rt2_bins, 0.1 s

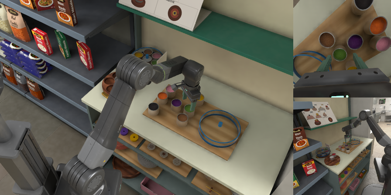R 450 488 90, 0 0 -100, -50 87 0, 70. Base. Camera 361 -458 1200, -8 65 -75, 99 12 0

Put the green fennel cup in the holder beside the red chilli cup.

0 130 127 126 128 128 128 94 128 128 128
